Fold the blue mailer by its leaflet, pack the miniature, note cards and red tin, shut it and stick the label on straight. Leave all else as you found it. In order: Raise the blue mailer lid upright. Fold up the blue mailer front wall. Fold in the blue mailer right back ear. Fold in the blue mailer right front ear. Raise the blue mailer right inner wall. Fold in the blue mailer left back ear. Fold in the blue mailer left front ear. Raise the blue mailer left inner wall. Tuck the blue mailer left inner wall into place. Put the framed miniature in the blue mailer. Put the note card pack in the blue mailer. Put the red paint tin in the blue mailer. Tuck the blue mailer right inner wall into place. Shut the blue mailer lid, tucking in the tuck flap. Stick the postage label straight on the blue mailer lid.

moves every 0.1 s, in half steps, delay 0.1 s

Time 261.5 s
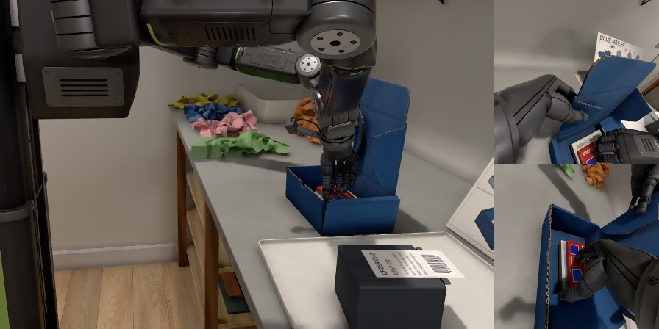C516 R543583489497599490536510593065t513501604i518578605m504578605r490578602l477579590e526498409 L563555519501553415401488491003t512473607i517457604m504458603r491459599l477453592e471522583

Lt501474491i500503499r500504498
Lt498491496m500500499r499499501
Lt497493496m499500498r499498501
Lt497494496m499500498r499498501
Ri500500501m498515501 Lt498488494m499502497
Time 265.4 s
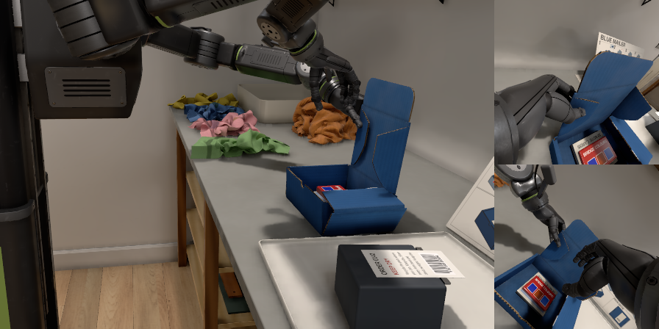C516 R545535499516599506591483537044t513511605i518568605m503568605r490568602l477570592e522475414 L563555519501553415401488491001t513468604i519454605m503455604r489455602l477457592e471522584

R591418551500526500500e491472568
R600434546499520498500e496492564
R607458538e503512555
R601476527e509530545 Lt500478490m501507497
R575490517
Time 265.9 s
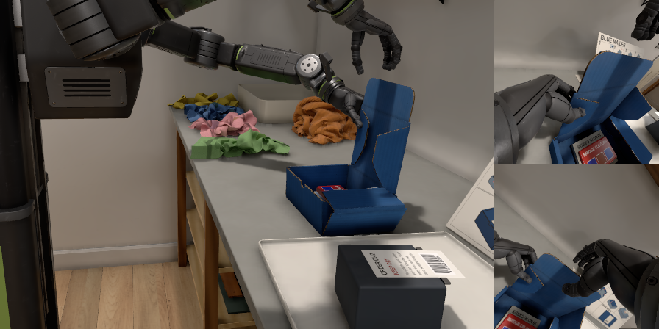C516 R568522509516599503596484524044t513511605i518568605m503568605r490568602l477570592e521473427 L563555519501553415401488491001t513468604i519454605m503455604r489455602l477457592e471522584

R542498507 Lt500475488i497513494m501507496
Lt501472486i497515493m500508495
R504500498 Lt502470484i498516492m500509495r501503499
R499500498502500499500
hold
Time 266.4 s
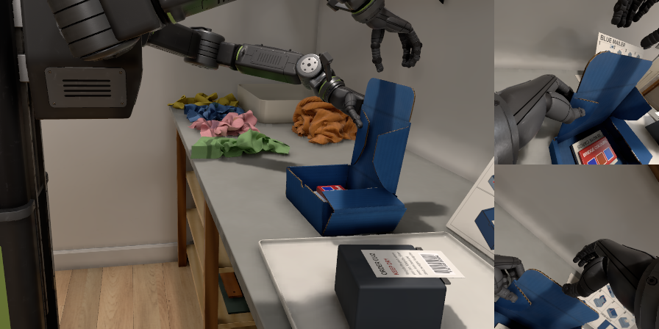C516 R573522510517598504596483524044t513511605i518568605m503568605r490568602l477570592e522475429 L563555519501553415401488491001t512468604i516454605m503455604r490455602l477457592e471522584

hold
R523506506
R544516510
R541530509
R521540505
R504544498
